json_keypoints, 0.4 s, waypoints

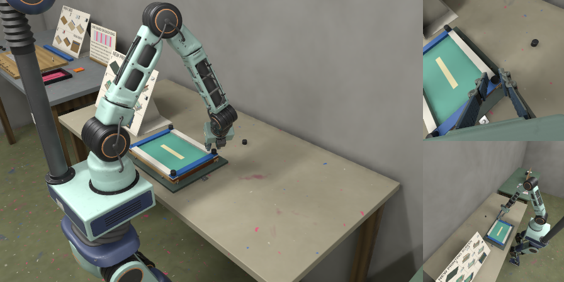R 466 37 81, 32 55 -77, 87 -50 0, 28. Base. Camera -372 -919 879, 56 65 -52, 74 -67 -4
{"arm": {"points": [427.3, -29.2, 173.0, 444.8, 49.3, 80.7, 486.7, 25.4, 80.9]}, "base": [0.0, 0.0, 0.000]}

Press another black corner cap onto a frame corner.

{"arm": {"points": [428.2, -29.9, 178.8, 445.7, 49.0, 86.9, 487.5, 25.0, 86.9]}, "base": [0.0, 0.1, 0.000]}
